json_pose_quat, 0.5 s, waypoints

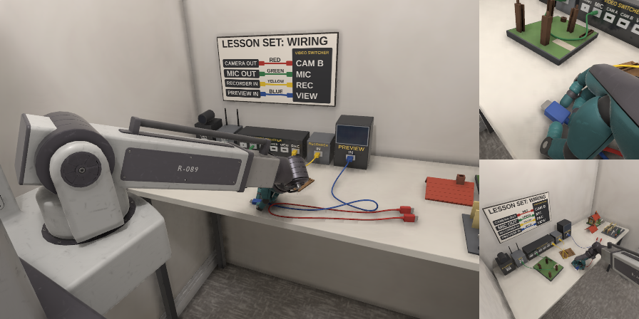R 562 -29 -3, -25 38 -89, 83 55 0, 8, tips 18 28 104, 18 67 105, 6 36 87, -9 31 78, -18 32 70. Base. Camera -205 -535 596, 73 53 -43, 56 -83 -8
{"arm": {"position": [0.562, -0.029, -0.003], "rotation": [0.207, -0.458, -0.857, -0.113], "gripper": 0.008, "thumb": [0.018, 0.028, 0.104], "index": [0.018, 0.067, 0.105], "middle": [0.006, 0.036, 0.087], "ring": [-0.009, 0.031, 0.078], "little": [-0.018, 0.032, 0.070]}, "base": [0.000, 0.000, 0.000]}

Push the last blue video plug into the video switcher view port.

{"arm": {"rotation": [0.207, -0.459, -0.857, -0.111], "gripper": 0.002, "thumb": [0.018, 0.032, 0.104], "index": [0.018, 0.064, 0.105], "little": [-0.018, 0.032, 0.071]}}
